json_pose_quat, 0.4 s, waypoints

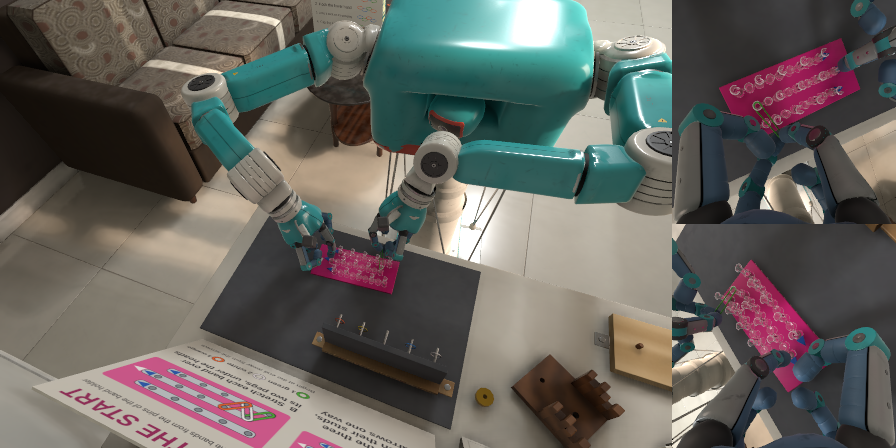R 474 -209 39, 3 52 -85, -3 -85 -52, 6, tips 0 0 123, 20 0 91, 0 19 91, -19 0 91. L 438 -114 39, 30 -34 -89, 28 -86 42, 0, tips 0 3 120, 19 0 91, 0 -8 122, -19 0 91. Base. Camera 831 -58 649, -56 -21 -80, -27 96 -6
{"right": {"position": [0.474, -0.209, 0.039], "rotation": [0.269, -0.963, 0.018, -0.011], "gripper": 0.006, "thumb": [0.000, 0.000, 0.123], "index": [0.020, 0.000, 0.091], "middle": [0.000, 0.019, 0.091], "ring": [-0.019, 0.000, 0.091]}, "left": {"position": [0.438, -0.114, 0.039], "rotation": [0.198, 0.957, 0.172, 0.123], "gripper": 0.000, "thumb": [0.000, 0.003, 0.120], "index": [0.019, 0.000, 0.091], "middle": [0.000, -0.008, 0.122], "ring": [-0.019, 0.000, 0.091]}, "base": [0.000, 0.000, 0.000]}

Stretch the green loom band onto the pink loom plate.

{"right": {"position": [0.474, -0.210, 0.020], "rotation": [0.261, -0.965, 0.021, -0.003], "gripper": 0.007, "middle": [0.000, 0.020, 0.091]}, "left": {"position": [0.437, -0.098, 0.032], "rotation": [0.128, 0.970, -0.049, 0.201], "thumb": [0.000, 0.000, 0.118], "index": [0.019, 0.000, 0.090], "middle": [0.000, -0.001, 0.119], "ring": [-0.019, 0.000, 0.090]}}
